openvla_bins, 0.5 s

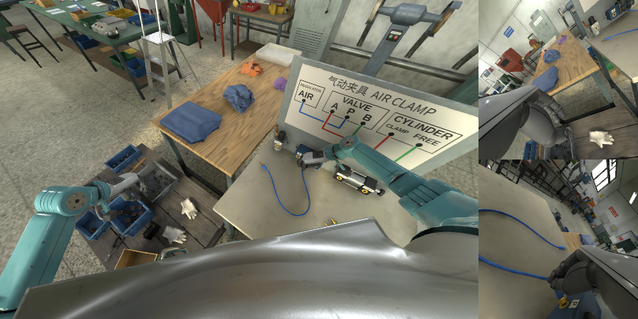R 312 36 761, 3 43 90, -98 -15 10, 0, tips 14 46 123, 24 49 125, 9 59 129. L -360 123 583, 0 56 83, -25 80 -55, 20, tips 15 -29 124, 23 -64 126, 6 -64 126. Base. Camera 716, 0 -56 -83

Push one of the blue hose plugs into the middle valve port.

129 129 127 128 128 128 1 128 128 128 128 128 128 128 128 128 128 128 128 128 128 128 54 128 128 128 128 128 128 128 128 128 128 128 128
